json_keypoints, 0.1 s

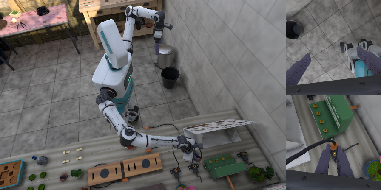R 701 -409 171, 53 -5 -84, -9 -100 0, 17. L 308 314 442, 0 0 -100, 0 -100 0, 128. Base. Camera 462 -700 1273, -17 54 -83, 97 23 -6
{"right": {"points": [636.6, -402.6, 272.6, 702.1, -390.3, 171.1, 699.0, -426.7, 171.2]}, "left": {"points": [307.8, 314.0, 561.7, 307.9, 240.0, 441.7, 307.9, 388.0, 441.7]}, "base": [0.0, 0.0, 0.000]}

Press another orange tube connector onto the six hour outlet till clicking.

{"right": {"points": [637.5, -402.6, 272.1, 702.2, -398.5, 170.6, 700.4, -418.4, 170.6]}, "left": {"points": [308.9, 314.1, 561.3, 308.9, 240.1, 441.3, 308.9, 388.1, 441.3]}, "base": [21.9, 0.0, 0.013]}
